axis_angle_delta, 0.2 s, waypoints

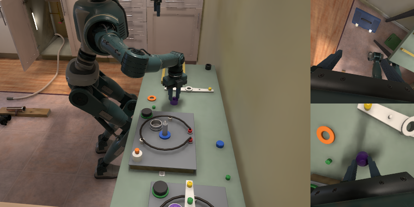R 358 -316 39, 0 0 -100, 94 34 0, 31. L 387 402 250, 0 0 -100, 0 -100 0, 110. Base. Camera 109 -1303 741, 12 80 -59, 99 -15 0

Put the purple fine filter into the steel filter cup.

right position: 0.0 0.0 0.0; gripper: 0.9
base: 0.0 0.0 0.0
